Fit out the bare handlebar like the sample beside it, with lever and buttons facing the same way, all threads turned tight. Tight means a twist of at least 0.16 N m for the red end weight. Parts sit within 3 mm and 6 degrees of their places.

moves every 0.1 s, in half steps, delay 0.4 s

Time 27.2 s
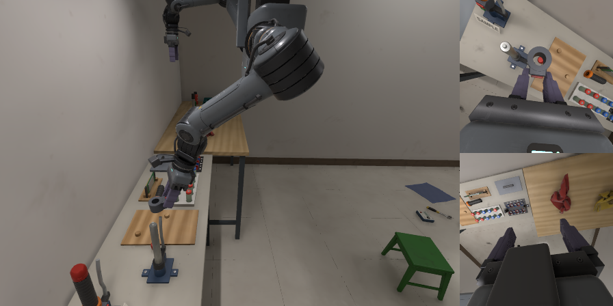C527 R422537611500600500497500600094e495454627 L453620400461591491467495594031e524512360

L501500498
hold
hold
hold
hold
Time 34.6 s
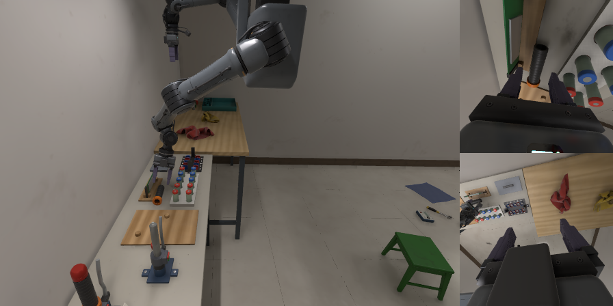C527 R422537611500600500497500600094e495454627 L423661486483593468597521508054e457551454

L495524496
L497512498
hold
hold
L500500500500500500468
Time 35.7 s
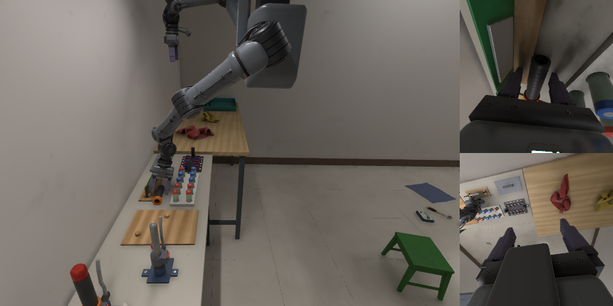C527 R422537611500600500497500600094e495454627 L420674484483593468597521508054e463558462

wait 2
Le504510491
Le509516482
Le510518480
Le510518480
Le512518481
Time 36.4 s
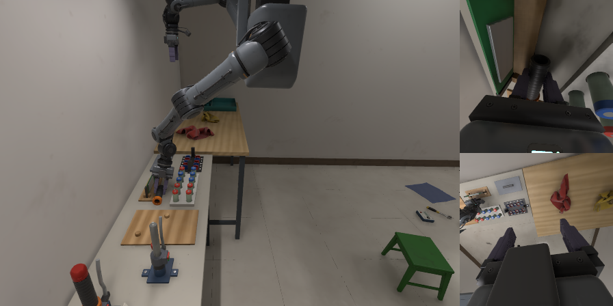C527 R422537611500600500497500600094e495454627 L420674484483593468597521508031e463558462

Le512518481
L500498500e510516480
L500486500e500504483
L500472497
L503450490504500501500
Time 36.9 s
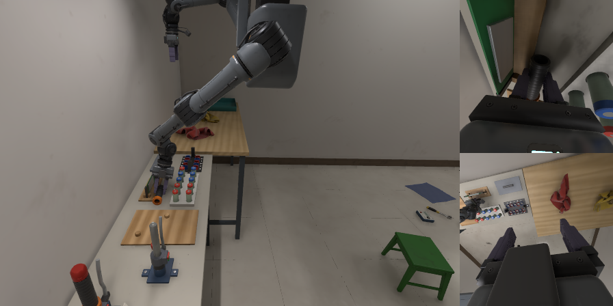C527 R422537611500600500497500600094e495454627 L420674484483593468597521508031e466562457

L509432474507500500500
L516424452512500501500
L523422440516498502500
L527420430517498500500
L527420428519500502500e534478371
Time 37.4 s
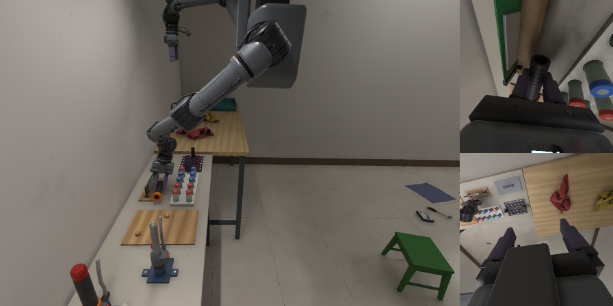C527 R422537611500600500497500600094e495454627 L421665482482594470597521509031e465563448

L527422428520500500500e549478374
L531428426522500501500
L535436424526500502500
L537444420530500503500
L540448417533500502500
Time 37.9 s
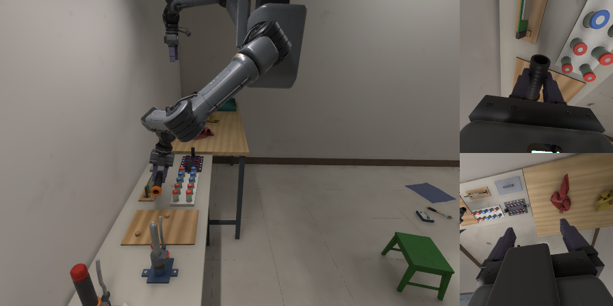C527 R422537611500600500497500600094e495454627 L427643465480597486597522513031e469557413

L542450417535500504500
L542452417536502505500
L542452414536502505500
L540450413538500503500
L541452416538500503500
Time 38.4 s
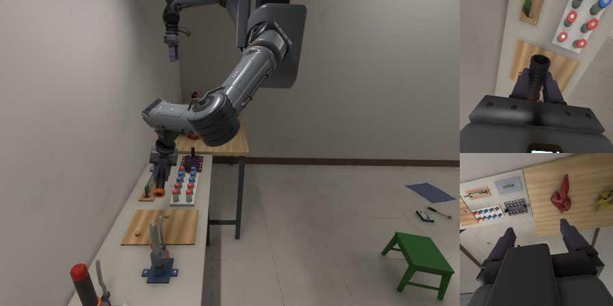C527 R422537611500600500497500600094e495454627 L437626443477597512596520518031e491544378

L540456417539500504500
L540462417542500504500
L538470416548500503500
L538476419550502503500
L540478420552502504500
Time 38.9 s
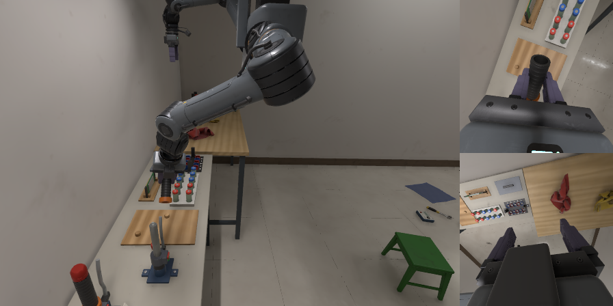C527 R422537611500600500497500600094e495454627 L448614422475588541596517523031e522515360

L538480423552502504500
L531484436543502502500
L524488451535502504500
L520490457530500503500
L514492468523500500500
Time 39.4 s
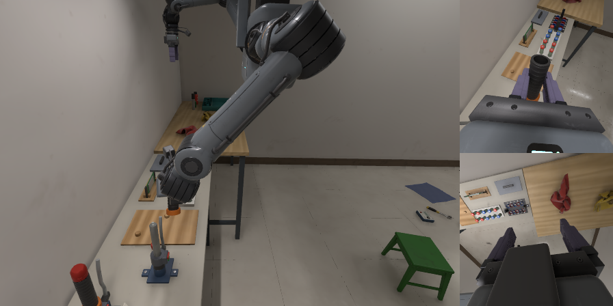C527 R422537611500600500497500600094e495454627 L460605396472556578595508529031e531502360

L509494482514502501500
L498494489510502503500
L500496490509500502500
L509498494507500500500e497554508
L511500498e499534504
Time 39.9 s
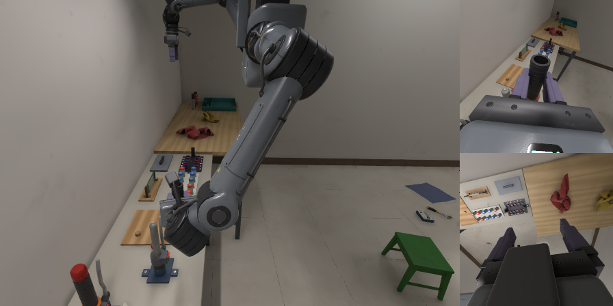C527 R422537611500600500497500600094e495454627 L466602383472531591596501529031e528511360

hold
hold
hold
hold
hold
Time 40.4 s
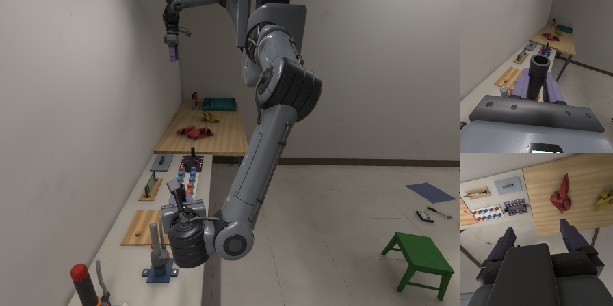C527 R422537611500600500497500600094e495454627 L468601381473526593596500528031e526523361

hold
L488500499
L476500499
L459500502
L444502501
L436502499
L437504500
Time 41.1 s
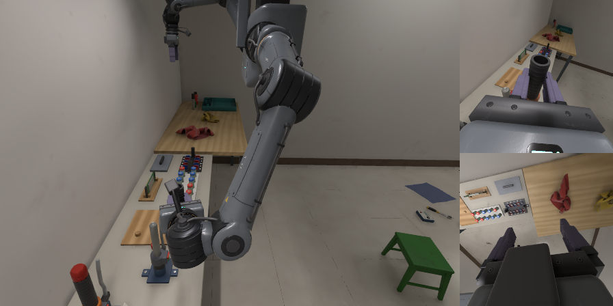C527 R422537611500600500497500600094e495454627 L466601381473526593596500528031e526524362

L450508500
L466514499
L481520498
L493526500
L499536502
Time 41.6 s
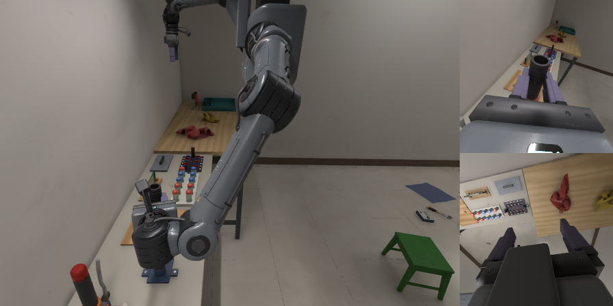C527 R422537611500600500497500600094e495454627 L452602381473525593596500528031e519529363

L499546502
L499564502
L497578500
L499584502499498502500
L497582500e455576566
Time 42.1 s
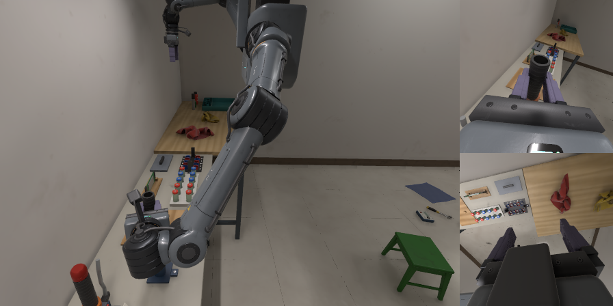C527 R422537611500600500497500600094e495454627 L447609381473526593596500528031e514537367

L497566500e451560566
L498544503e454542555
L497526500e466520535
L497514500
hold
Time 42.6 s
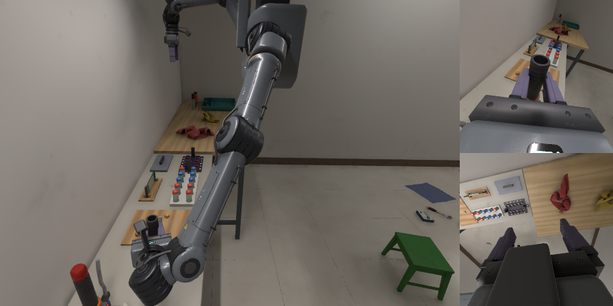C527 R422537611500600500497500600094e495454627 L447630381473525593596500528031e506557380

hold
hold
L497502500498500499518
hold
hold
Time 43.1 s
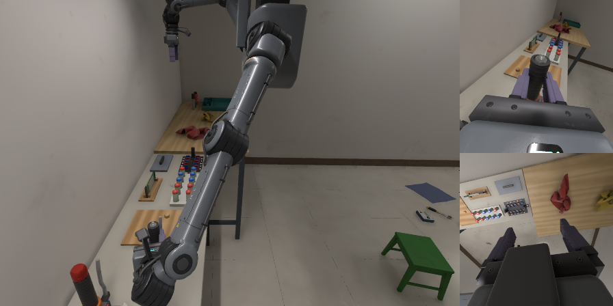C527 R422537611500600500497500600094e495454627 L447635381473525593596500528031e499563389

hold
hold
hold
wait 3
L500488500e524480468
L500472500e546454439
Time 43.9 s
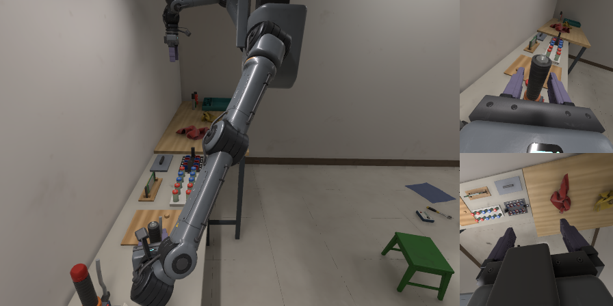C527 R422537611500600500497500600094e495454627 L447635381473526593596500528049e498563389

L501450496e552432424
L500430497e549416424
L503416500
L503408500
L500404500
L498404499
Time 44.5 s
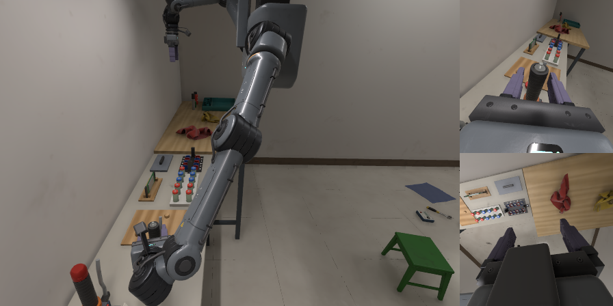C527 R422537611500600500497500600094e495454627 L447629381473526593596500528049e506554378

L500426500
L502452501
L502478501
hold
hold
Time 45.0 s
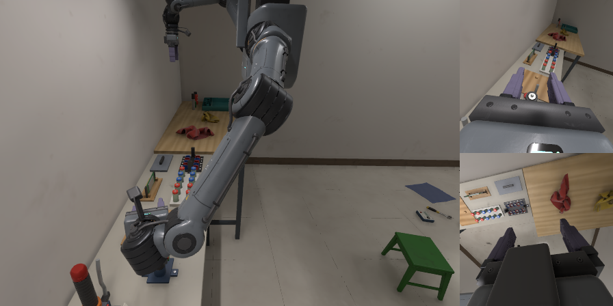C527 R422537611500600500497500600094e495454627 L447604381473527592596500528049e516529364

L499500502
hold
hold
hold
B498499495
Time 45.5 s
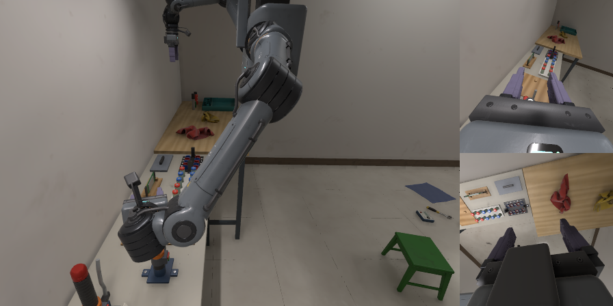C527 R422537611500600500497500600094e495454627 L447598381473526593596500528049e518523362

B494498485
B489495474
B484493464
B480491455
B476490447
B473489440
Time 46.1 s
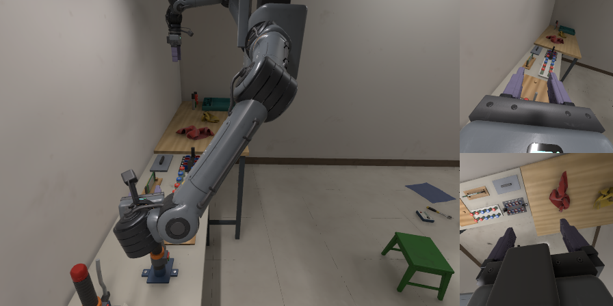C527 R427537615500600500500500600094e498454628 L445598385476526593597500525049e516523363

B471488434
B469488429
B467487425
B466487423
B466487423
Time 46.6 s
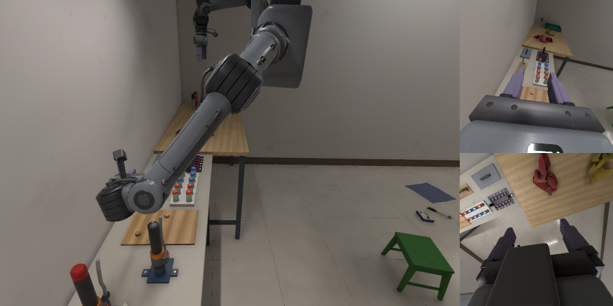C527 R464537640500600500520500598094e533454638 L435598411495526596600500505049e502523374

B466487425
B467487427
B469488430
B472489435
B475490443
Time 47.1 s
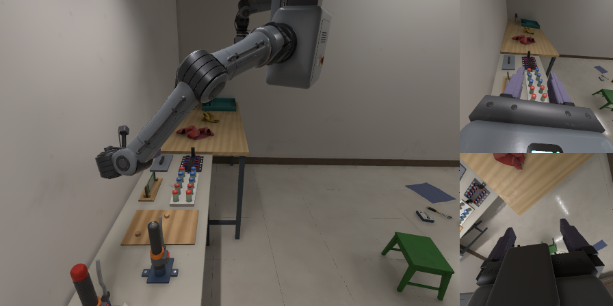C527 R519537661500600500545500589094e590454640 L431598447520526594598500479049e484523396

B478491451
B482492459
B487494468
B491496478
B495498489
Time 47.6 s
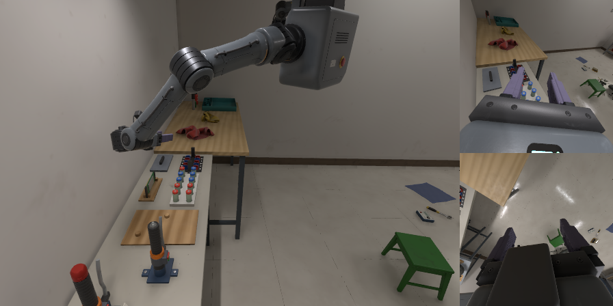C527 R580537666500600500568500573094e640454628 L436598485546526585588500453049e474523420

hold
hold
hold
hold
hold
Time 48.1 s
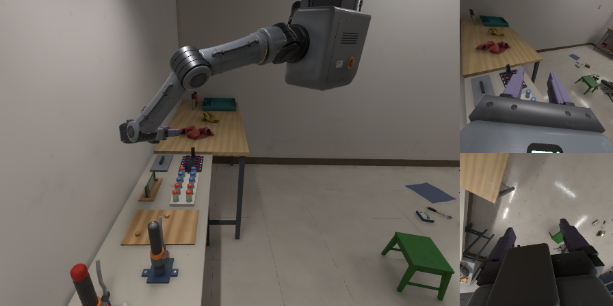C527 R600537664500600500575500567094e659454619 L441598496553526581583500445049e472523430

hold
L499510486494498499500
L499524469487498497500
L496544446476494495500
L495562425466492495500
L495568413462490494500
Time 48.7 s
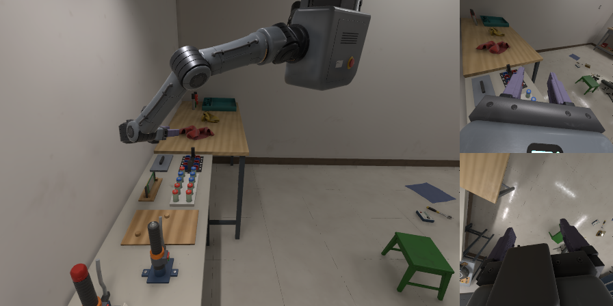C527 R600537664500600500575500567094e659454619 L440598496553526581584500445049e472523430

L494572409460488495500
L495574407460486495500
L493574407460482495503
L495574405458480497500
L495572405458480497500
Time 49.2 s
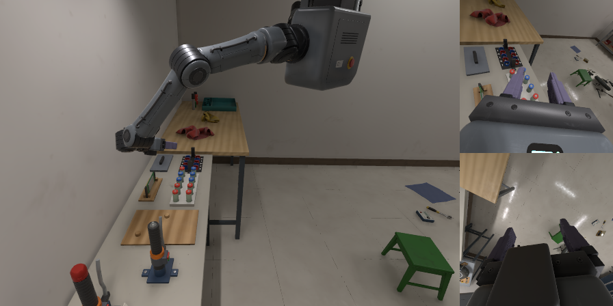C527 R600537664500600500575500567094e659454619 L439611480549544575587483453049e471522430

L492570403456478498500
L494572401455474500500
L496570402455472502500
L496568400456468504500
L493566399456466506500e509516496
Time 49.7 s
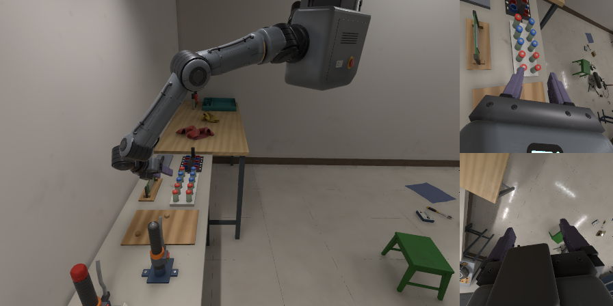C527 R600537664500600500575500567094e659454619 L438631454540568561591465478052e472526431

L495566399457466508503e513520493
L496564402459466509500e516530496
L496558409463468510500e519538502
L497542431472474511500e513532501
L497526458481484508500
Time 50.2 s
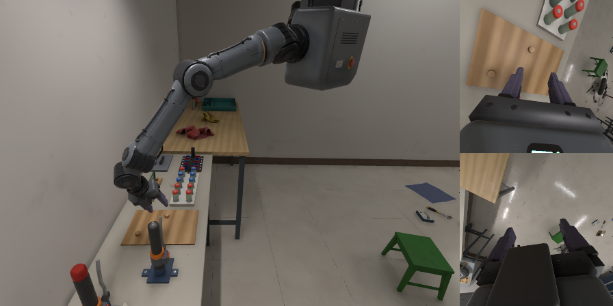C527 R600537664500600500575500567094e659454619 L437650426525590537592466521052e473531431

L496512482493492504500
L499504496
hold
hold
hold
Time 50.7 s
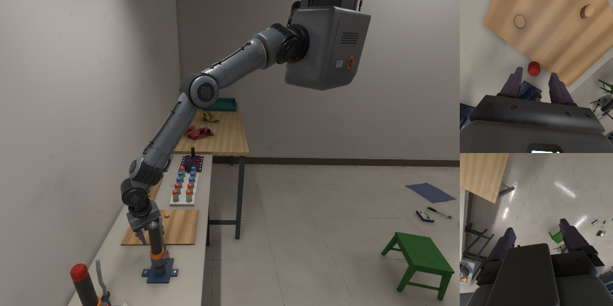C527 R600537664500600500575500567094e659454619 L436663405511599513584484551055e477539431

hold
hold
L500500500
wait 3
L500510502
L503520503500502502500
L506532507
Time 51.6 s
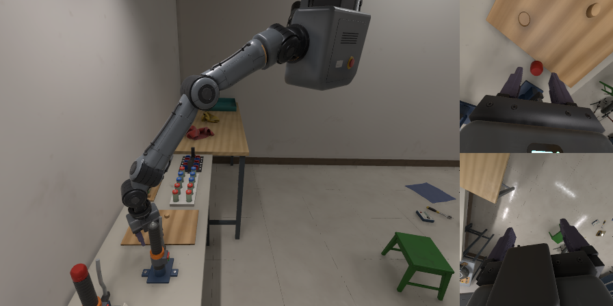C527 R600537664500600500575500567094e659454619 L436664404510599513584485553055e478540430

L503540505
L501540506
L505530503
L504518499
L500508498
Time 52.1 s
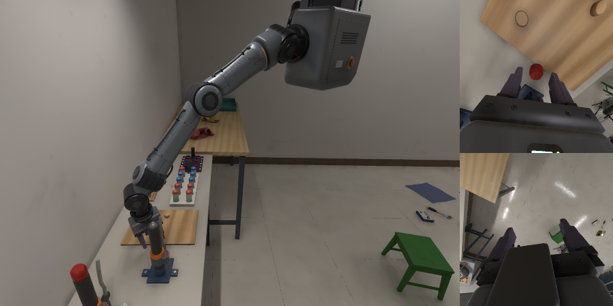C527 R600537664500600500575500567094e659454619 L436669405510599513584485552055e480546432

L500504498e503510512
Le500506508
hold
L500500500500500500471
L500500500
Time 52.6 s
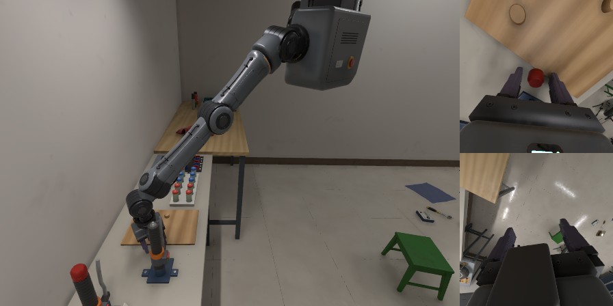C527 R600537664500600500575500567094e659454619 L437675405509599513584485552055e489561437

hold
hold
hold
hold
hold
hold
